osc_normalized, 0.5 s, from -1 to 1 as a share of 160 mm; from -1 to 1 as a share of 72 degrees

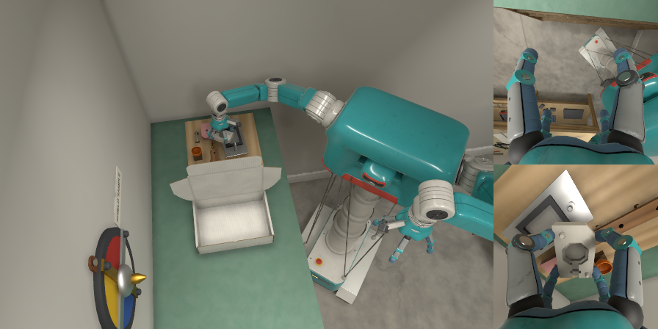R 143 -669 995, 0 0 -100, 82 -57 0, 76, tips 0 -46 123, 43 0 123, 0 44 123, -45 0 123. L 401 121 1387, 0 0 -100, 0 -100 0, 126, tips 0 73 123, 73 0 123, 0 -73 123, -73 0 123. Base. Camera 901 -24 2310, -44 -30 -85, -53 85 -2

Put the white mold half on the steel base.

[-0.458, -0.057, -0.072, 0.003, -0.001, -0.531, 0.03, 0.000, 0.000, 0.000, 0.000, 0.000, 0.006, 0.000, 0.000, 0.006, 0.000, -0.006, 0.000, -0.002, 0.000, 0.001, 0.000, 0.000, 0.000, -1.00, 0.000, 0.000, 0.000, 0.000, 0.000, 0.000, 0.000, 0.000, 0.000, 0.000, 0.000, 0.000, 0.000, 0.000, 0.000]
